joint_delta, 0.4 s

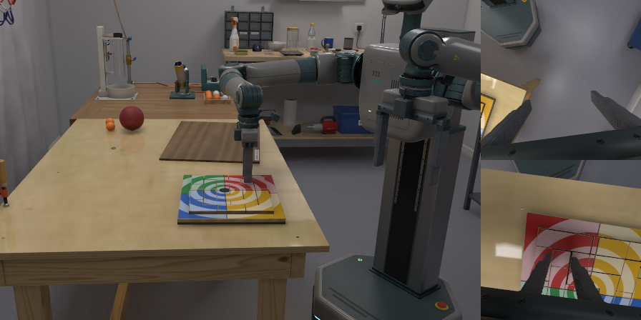R joints 83 35 -87 105 -96 91 -79, 589 -157 50, 0 0 -100, 53 85 0, 44. L joints 110 58 -94 92 101 -103 35, 603 427 258, 0 0 -100, 0 100 0, 128. Torso joints 599. Base. Camera 1484 1032 620, -56 -76 -33, -81 58 2

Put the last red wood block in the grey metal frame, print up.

R581506528565589551562536 L503499501498502497500500 T497
